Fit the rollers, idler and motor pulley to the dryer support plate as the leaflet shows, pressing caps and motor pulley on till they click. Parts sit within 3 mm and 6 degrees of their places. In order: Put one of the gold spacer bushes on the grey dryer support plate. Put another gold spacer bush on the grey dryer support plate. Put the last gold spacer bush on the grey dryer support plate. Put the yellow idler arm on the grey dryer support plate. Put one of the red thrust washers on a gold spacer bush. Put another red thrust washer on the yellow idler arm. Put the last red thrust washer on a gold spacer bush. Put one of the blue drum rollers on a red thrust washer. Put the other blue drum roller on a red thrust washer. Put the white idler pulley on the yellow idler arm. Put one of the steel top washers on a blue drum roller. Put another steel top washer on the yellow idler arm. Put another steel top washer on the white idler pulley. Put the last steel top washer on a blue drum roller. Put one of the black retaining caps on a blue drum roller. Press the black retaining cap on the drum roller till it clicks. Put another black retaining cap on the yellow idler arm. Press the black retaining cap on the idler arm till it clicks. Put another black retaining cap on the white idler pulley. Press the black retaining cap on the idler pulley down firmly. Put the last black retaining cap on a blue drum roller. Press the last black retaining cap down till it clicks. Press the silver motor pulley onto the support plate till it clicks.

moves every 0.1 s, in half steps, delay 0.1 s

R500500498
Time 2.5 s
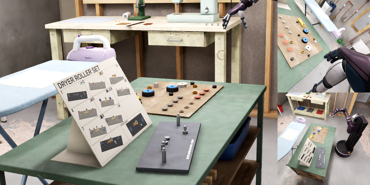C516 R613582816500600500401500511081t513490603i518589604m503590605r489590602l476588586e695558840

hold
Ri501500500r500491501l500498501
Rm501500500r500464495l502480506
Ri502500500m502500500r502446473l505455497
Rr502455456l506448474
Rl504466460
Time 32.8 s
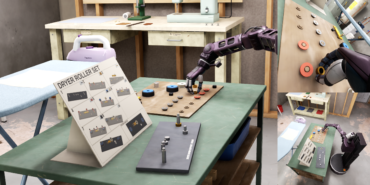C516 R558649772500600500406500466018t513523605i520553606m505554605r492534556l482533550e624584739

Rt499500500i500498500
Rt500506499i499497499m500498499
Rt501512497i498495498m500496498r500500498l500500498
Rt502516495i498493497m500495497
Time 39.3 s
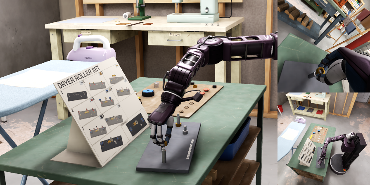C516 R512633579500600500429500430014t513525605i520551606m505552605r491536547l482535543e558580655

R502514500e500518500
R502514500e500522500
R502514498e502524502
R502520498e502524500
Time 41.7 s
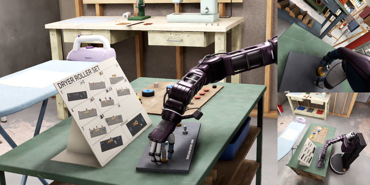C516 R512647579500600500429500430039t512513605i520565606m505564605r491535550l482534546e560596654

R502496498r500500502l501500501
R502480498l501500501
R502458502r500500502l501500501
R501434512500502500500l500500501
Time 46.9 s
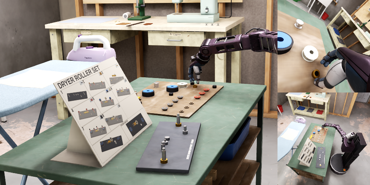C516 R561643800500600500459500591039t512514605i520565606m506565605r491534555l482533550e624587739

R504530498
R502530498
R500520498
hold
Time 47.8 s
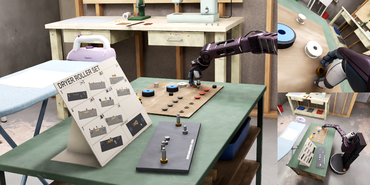C516 R562649800500600500459500591038t512514605i520565606m506565605r491534555l482533550e624589738

R500498498
Rt500505500i500494500
Rt500505500i500494500m500495500
Rt500505500i500494500m500495500
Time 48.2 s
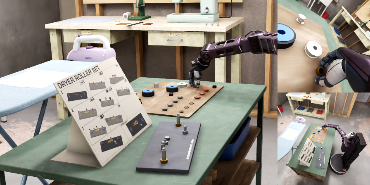C516 R562649800500600500459500591029t512518605i520559606m506560605r491534555l482533550e624589738

Rt500505500i500494500
Rt500506499i500493499m500495500
Ri500494499m500495500
Rt500501500i500497500m500495500
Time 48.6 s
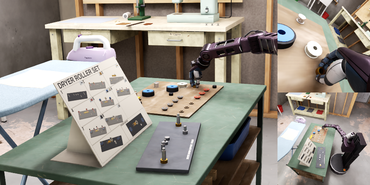C516 R562649800500600500459500591018t512523605i520553606m506554605r491534555l482533550e624589738

Rt501500500i500499500m500495500
Rm500495500
Rt501505499i499497499m500499499
Rt501511497i499494498m500498498r500500499l501500499
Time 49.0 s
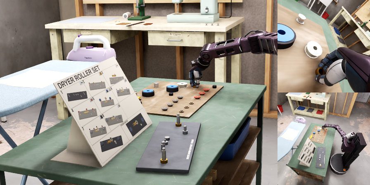C516 R562649800500600500459500591017t513522605i520552606m506550606r491534555l482533550e623589738

Rt500513497r500500497l501500498
R500488496t500511497
R498468492500498500500i499494498m499496498l501500498
R489452475500494500500r500500498l501500498
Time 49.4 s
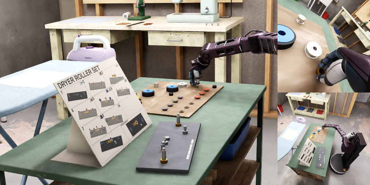C516 R562647800500600500459500591014t511524604i520551606m506551605r491534553l482533548e624588738

R477446451500490500500t502510497r500500498
R468454426500488500500t502511497i499493498m500496499r500500498l500500498
R459468406500484500500t502512497r500500498l500500498
R458482395500480500500t502513496i498492497m500495498r500500498e510488503
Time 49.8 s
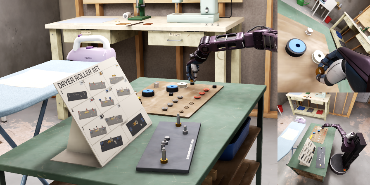C516 R556638789500600500452500588014t511524604i521551606m505551605r491534551l483533546e628585739

R456490391500478500500r500501498l500501498e500490502
R458494389498480500500r500501498
R462496388498480500500
R464494388498480500500
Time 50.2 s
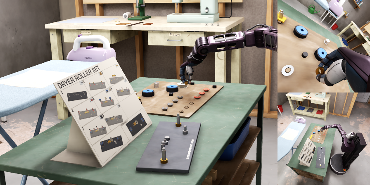C516 R547636767500600500440499580014t511524604i520551605m505550605r492535548l482534544e629583739

R464494386500480500500
R464494386500478498500
R468494388498478498500
R470492388498480500500
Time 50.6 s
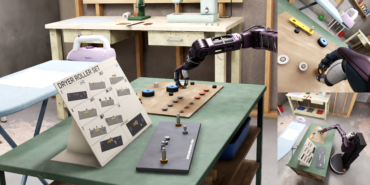C516 R540635744500600501428500570014t511525604i520551605m505550605r492535548l482534544e625584739

R472492388500480500500e456498492
R472494386500480500500
R472492386498480500500
R474494386498480500500e441496481
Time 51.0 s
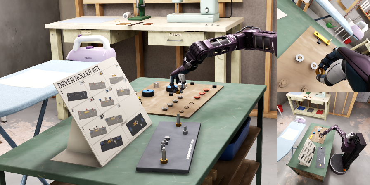C516 R534633720500600501419500559014t511525604i520551605m505550605r492535548l482534544e615584737

R474494386500480500500e435482476
R476492386500480500500e429466472
R476492386500480500500
R478492387500480500500
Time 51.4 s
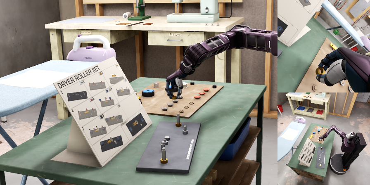C516 R528632697500600500412500547014t511525604i520551605m505550605r492535548l482534544e602581732

R478494387498480500500
R479494385498480500500
R481494385500480500500
R482496387500480500500
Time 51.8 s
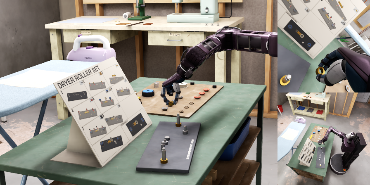C516 R523631673500600500406500533014t511525604i520551605m505550605r492535548l482534544e587581722

R480498387500480500500
R481498385500480500500
R483500385500480500500
R483500385500480502500
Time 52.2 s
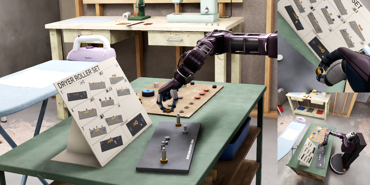C516 R519631649501600500402501520014t511525604i520551605m505550605r492535548l482534544e573582708

R485500385498480502500
R485502385498478500500
R485502385500478500500
R486502391500482502500
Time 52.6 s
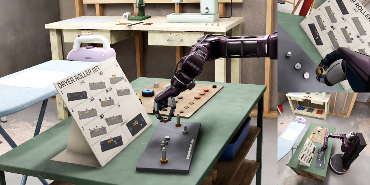C516 R515631626501600500400501505014t511525604i520551605m505550605r492535548l482534544e564583691

R488506401500484502500
R490512423500486502500
R493518448500490502500
R498516472
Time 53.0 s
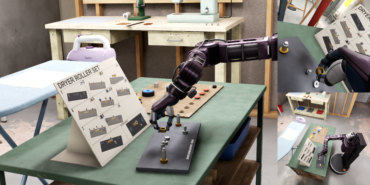C516 R513633608501600500400501494014t511525604i520551605m505550605r492535548l482534544e559585674

R499510488498498500500
R500504498
hold
R502500500500500502500
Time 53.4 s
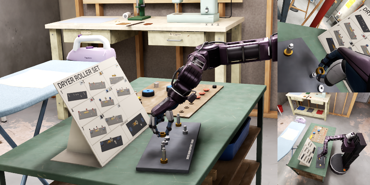C516 R512635605501600500400501492014t511525604i520551605m505550605r492535548l482534544e559587671

hold
hold
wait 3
R502510500
R504518500e500500500
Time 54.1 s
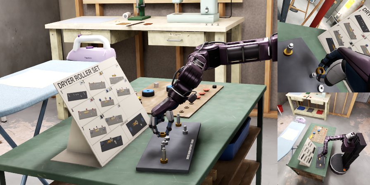C516 R512636605500600500400500492014t511525604i520551605m505550605r492535548l482534544e559587671

R504520500e498492496
R502514500e498492496
R502514500e498494496
R502514500e498492496
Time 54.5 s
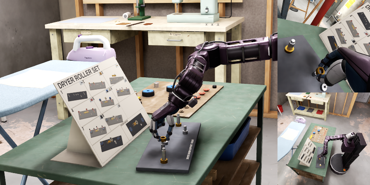C516 R512640605500600500400500492014t511525604i520551605m505550605r492535548l482534544e559587671

R502514498e498494494
R502514498e498494494
R502520500
R502526500
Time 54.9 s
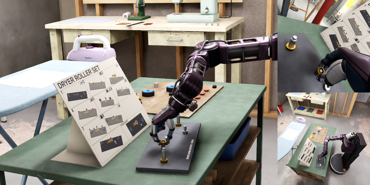C516 R512643605500600500400500492014t511525604i520551605m505550604r492535548l482534544e559586670

R502522498
R502514498
hold
hold
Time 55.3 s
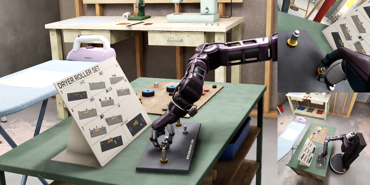C516 R512647605500600500400500492014t511525604i520552605m505550605r492535548l482534544e559588670

hold
Rt501506499i499495499m500498499
Rt501500500i500499500m500499500
Rt500498500i500502500m500502500
Rt500496500i500504500m500504500
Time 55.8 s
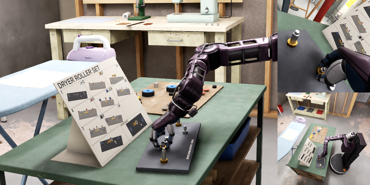C516 R512647605500600500400500492016t512524604i520552606m505551605r492535548l482534544e559588670

Rt500490500i500512500m500512500r500500502l500500501
Rt501484500i500519499m500519500r500499503l500499503
Rt501488500i500515499m500515500
Rl500499505
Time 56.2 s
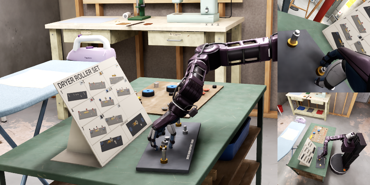C516 R512647605500600500400500492041t512512604i520567605m505566605r492534550l482533545e559588670

Ri500501500r500499503
hold
Rr500500502
Rr500500502
R502488502
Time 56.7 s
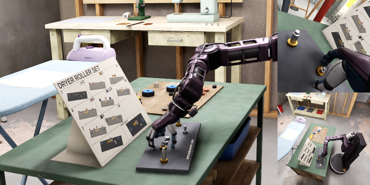C516 R512647605500600500400500492050t512508604i520570605m505570605r492533553l482533549e559588670

R502470504
R503452520500504500500r500501501e499464518
R505442544500510500500
R508444571502514500500
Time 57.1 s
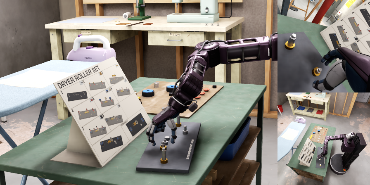C516 R512642607500600500400500493050t512508604i520570605m505571605r492533555l482533550e559584672

R511454591502516500500e516422563
R512464603500518498500e526406570
R512470609500520498500e534428576
R512474611500520498500e538458578
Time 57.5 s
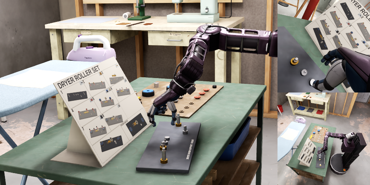C516 R514632625499600500400499504050t512508604i520570605m505571605r492534555l482533550e562570685

R512474611500518498500
R512474609502518500500
R512476607502520500500
R512476609502520498500e554488571
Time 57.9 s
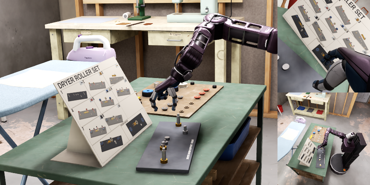C516 R517626648500600500402500518050t512508604i520570605m505571605r492534555l482533550e571564702

R512474609500518498500e558488567
R512474607500518500500e559488559
R512474607502520500500e559490553
R512474607502520500500
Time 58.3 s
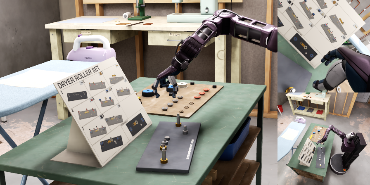C516 R519621671500600499405500531050t512508604i520570605m505571605r492534555l482533550e583562716

R512474607502518500500
R512476609500518500500
R512476609500518500500e556502535
R510476603502518500500
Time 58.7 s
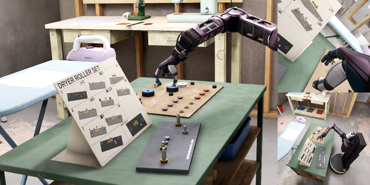C516 R521616694500600499410500544050t512508604i520570605m505571605r492534555l482533550e596562726

R509476591502516500500
R508480575502514500500
R507486554500510500500
R504492532500506500500
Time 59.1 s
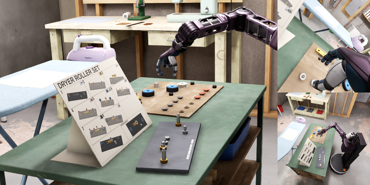C516 R523612714500600500416500554050t512508604i520570605m505571605r492534555l482533550e605563731

R501496512
hold
hold
hold
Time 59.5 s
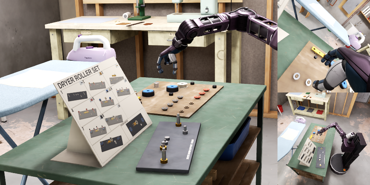C516 R524611718500600500417500556050t512508604i520570605m505571605r492534555l482533550e606564732

hold
hold
R500498496
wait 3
B502498505
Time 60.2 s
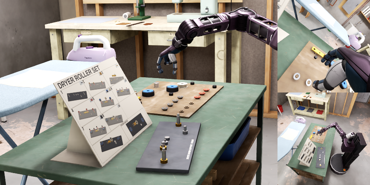C516 R524611718500600500417500556050t512508604i520570605m505571605r492534555l482533550e606563732

B505490520
B510480536
B513475546
B512476544
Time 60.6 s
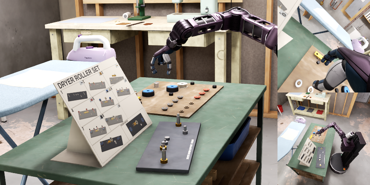C516 R515610715500600500413500550050t512508604i520570605m505571605r492534555l482533550e599564734

B508484530
R505494490502500500500
hold
R504496494
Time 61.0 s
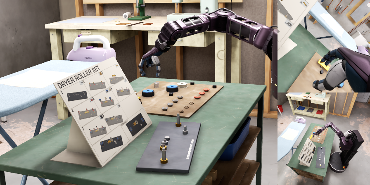C516 R506611711500600500410500543050t512508604i520570605m505571605r492534555l482533550e586563737

hold
hold
hold
hold
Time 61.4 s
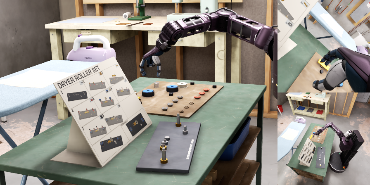C516 R507611711500600500410500543050t512508604i520570605m505571605r492534555l482533550e586563737

R493508512
R482518531
R471530550
R462536562
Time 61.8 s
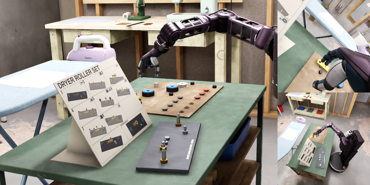C516 R504614716500600500410500543050t512508604i520570605m505571605r492534555l482533550e586565737

R456542572
R451548579
R451550581
R451552581
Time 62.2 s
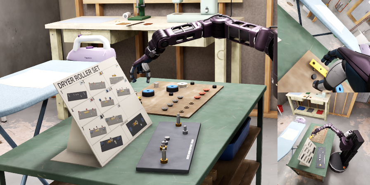C516 R495623732501600500410501543050t512508604i520570605m505571605r492534555l482533550e582570736

R458550572e462528472
R465546558
R476538539
R487534523
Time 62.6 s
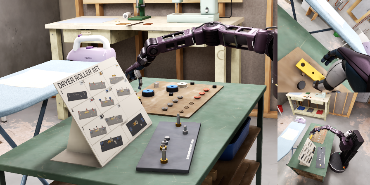C516 R486634746501600500410501543050t512508604i520570605m505571605r492534555l482533550e574576730

R495518510
hold
hold
hold
hold
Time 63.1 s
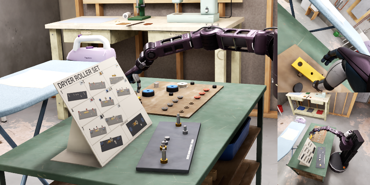C516 R485637748500600500410500543050t512508604i520570605m505571605r492534555l482533550e571580728

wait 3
R502514498
R502530498
R502540496
R502540498
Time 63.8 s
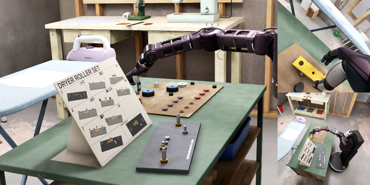C516 R485641748500600500410500543050t512508604i520570605m505571605r492534555l482533550e571582727

R504532498
R502518498
hold
R502500498
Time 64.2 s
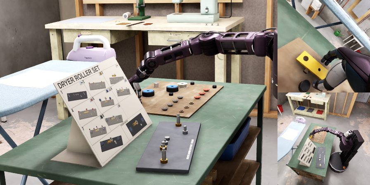C516 R485648748500600500410500543050t512508604i520570605m505571605r492534555l482533550e570585726

hold
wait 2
Rt500506500i500495500m500495500
hold
R502500496i500495500
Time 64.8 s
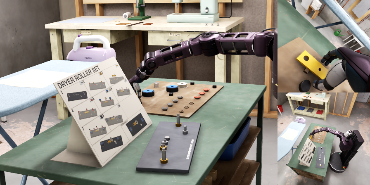C516 R485648748500600500410500543045t512510604i520568605m505568605r492534555l482533550e570586726

Rt500504500i500495500m500495500
Rt500504500i500495500
Ri500495500m500496500
Rt500504500i500495500m500496500
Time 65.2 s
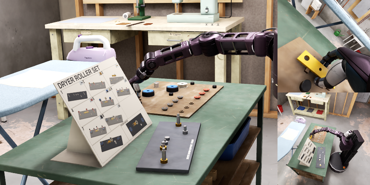C516 R485648748500600500410500543034t512516604i520562605m505563605r492534555l482533550e570586726

Rt500504500i500495500m500496500
Ri500501500m500496500
Rt501500500i500499500m500501500
Rt501508499i499495499m500497499r500500499
Rt501517496i499490498m500493498r500500497l501501498
R502494498t502522493i499488497m500489496
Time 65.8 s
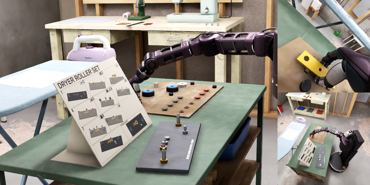C516 R485648748500600500410500543030t513518604i520560605m505560605r492534555l482533550e570586726

R504478494
R507458486500498500500t502522494i498488497m499489497r500500498l500500498
R518440467500492500500r500500498
R527432445500486500500r500500498l500500498
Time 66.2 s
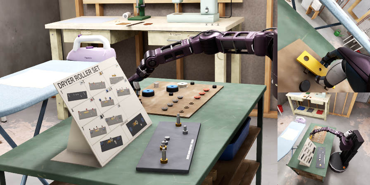C516 R486644747500600500410500543027t513520604i520559605m505559605r492534552l482534547e571583728

R536438424500480500500t502522493m500489496r500500498l500500498e546456535
R543448408500476500500e542462530
R546456398498472500500r500500498l500501498e537470524
R544460396498472500500e525476515
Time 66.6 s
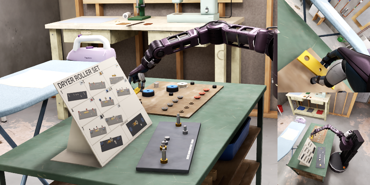C516 R492632732500600501405500531027t513519604i519559605m505559605r492534550l482534545e580574735

R542464392500472498500
R542464392500474498500t501522493r500501499l500501499
R540472390498474498500
R538480390498472500500
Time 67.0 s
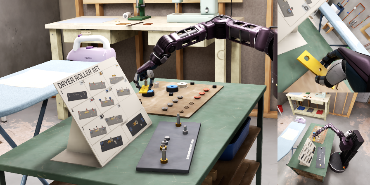C516 R501625711500600501401500512026t513520604i519559605m505559605r492534548l482535544e584570737

R536490388498472500500e485486487
R535496386500472498500r499501499
R533498386500474498500
R531500386498474500500
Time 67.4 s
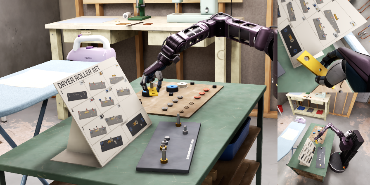C516 R508623688500600500400500492026t512520604i519559605m505559605r492535548l482535543e581568734

R528500387498474500500e460488464
R528502389500474500500
R524500397500476500500
R521500409500478500500
